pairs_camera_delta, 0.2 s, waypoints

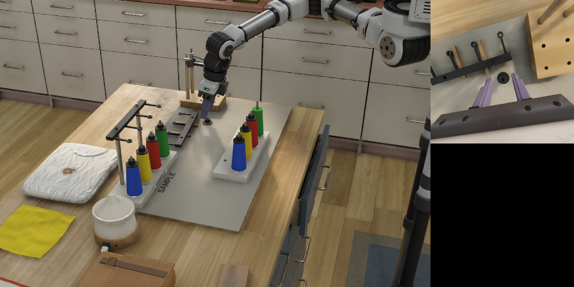R -26 -99 1781, -18 80 57, 31 -50 81, 40. Base. Camera 897, -1 -85 -52

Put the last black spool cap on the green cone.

position x=+0 y=+14 z=+9 rotation rx=+0.1 ry=+0.1 rz=+0.0 | base forward=+0 left=+0 turn_left=+0.0
